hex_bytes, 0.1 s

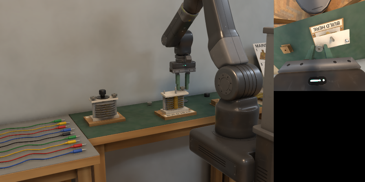R 200 374 1516, 0 100 0, -97 0 -25, 31. Base. Camera 494, -1 25 97, 100 3 0

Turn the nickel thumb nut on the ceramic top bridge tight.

800800800800800800DB0800800800
